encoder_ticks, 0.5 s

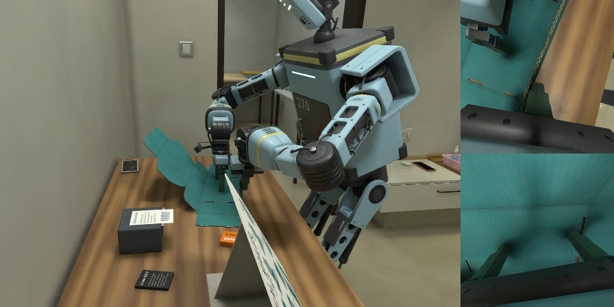R joints 82 26 -91 101 63 -82 85, 414 -82 795, 1 0 -100, -13 -99 0, 108. L joints 75 33 -83 115 64 -74 -18, 356 45 830, -4 -30 -95, -99 14 0, 0. Torso joints 462. Base. Camera 718 1097 1333, -26 -91 -33, -96 27 2
2986,2344,1008,3200,2765,1115,3013,108,2900,2420,1107,3360,2782,1202,1841,0,462,0,0,2048

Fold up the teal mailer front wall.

2982,2347,1006,3199,2764,1121,3010,108,2887,2447,1101,3471,2745,1169,1924,0,462,0,0,2048
